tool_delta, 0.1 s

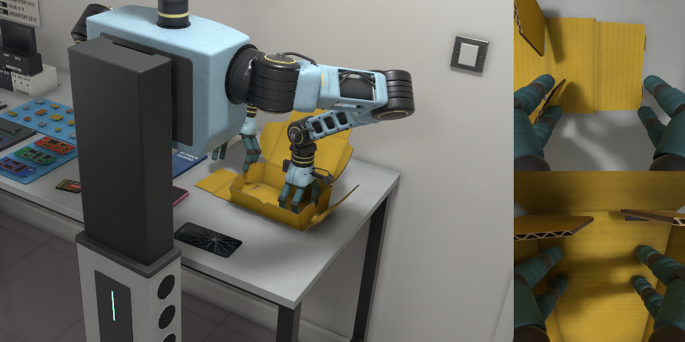R 154 969 1512, 0 100 0, -56 0 -83, 73, tips 18 -44 131, 19 45 131, -19 45 131, -19 -44 131. L -21 927 1669, -20 94 -29, -83 0 56, 87, tips 19 51 131, 19 -52 131, -19 -49 131, -19 51 131. Base. Camera 986, 2 50 87, 100 -5 0

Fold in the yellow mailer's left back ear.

R500501511500500500497t499501501i500498500m500497501r500499501 L507460513500480500501t500500500i500500500m500497500r500499500 B500500500
